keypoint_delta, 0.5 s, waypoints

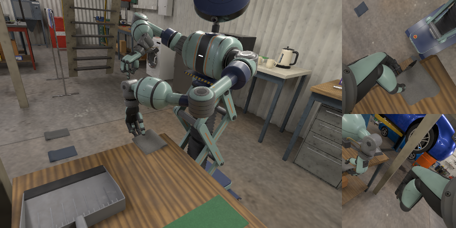R -195 319 992, -12 98 -13, -65 -18 -74, 0, tips 21 44 80, 17 48 125, 6 44 74, -10 40 66. L -92 498 733, 45 67 -59, 42 -74 -52, 30, tips 15 -24 124, 24 -69 125, 6 -69 125, -10 -40 66. Camera 1379, 4 46 89, 100 -9 0

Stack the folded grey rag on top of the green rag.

R500500500t501500500i499500500m500500500r500500500 L500500500494511508506490493t500494500i500510500m500508500r500500500
